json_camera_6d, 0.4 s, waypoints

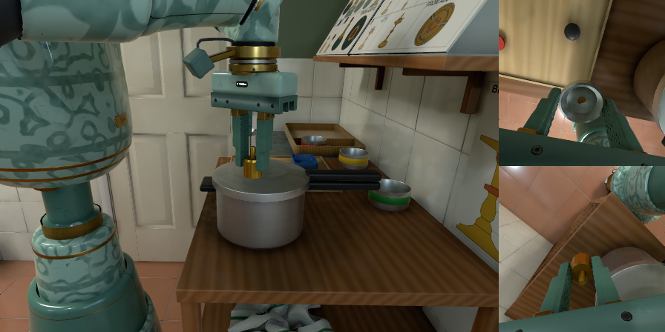R 4 -9 445, -1 95 32, -81 -19 55, 26. L -4 -102 857, -2 94 33, 0 33 -94, 53. Base. Camera 1207, 1 -94 -33
{"right": {"position": [0.004, -0.009, 0.445], "rotation": [-0.587, 0.260, -0.767, -0.810, -0.195, 0.554], "gripper": 0.026}, "left": {"position": [-0.004, -0.102, 0.857], "rotation": [1.000, 0.016, 0.001, -0.005, 0.332, -0.943], "gripper": 0.053}, "base": [0.000, 0.000, 0.000]}

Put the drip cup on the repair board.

{"right": {"position": [0.004, -0.009, 0.444], "rotation": [-0.587, 0.265, -0.765, -0.809, -0.197, 0.553], "gripper": 0.000}, "left": {"position": [-0.008, -0.031, 0.922], "rotation": [1.000, 0.011, 0.001, -0.002, 0.334, -0.943], "gripper": 0.047}, "base": [0.000, 0.000, 0.000]}
